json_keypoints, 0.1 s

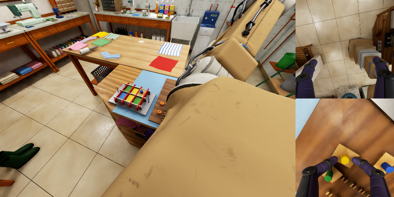R 17 -665 43, 0 1 -100, -72 69 0, 32, tips 0 -25 146, 0 24 146. L 330 335 340, 0 0 -100, 0 -100 0, 126, tips 0 75 146, 0 -74 147. Base. Head -60 50. Camera 53 -69 566, 32 -55 -77, -87 -50 0
{"right": {"points": [16.7, -665.8, 163.3, 35.4, -683.1, 43.2, -2.1, -647.2, 43.4], "thumb": [0.0, -24.6, 145.8], "index": [0.0, 24.0, 146.2]}, "left": {"points": [330.6, 334.8, 459.9, 330.4, 261.7, 339.9, 330.3, 407.8, 339.9], "thumb": [0.0, 74.6, 146.0], "index": [0.0, -74.1, 146.5]}, "base": [0.0, 0.0, 0.000], "head": [-1.045, 0.874]}

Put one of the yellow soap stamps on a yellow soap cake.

{"right": {"points": [17.4, -665.2, 161.0, 36.1, -682.8, 40.9, -1.4, -646.9, 41.0], "thumb": [0.0, -24.9, 145.8], "index": [0.0, 23.6, 146.1]}, "left": {"points": [330.6, 335.0, 459.9, 330.4, 261.9, 339.9, 330.2, 408.0, 339.9]}, "base": [-0.1, 0.0, 0.000]}
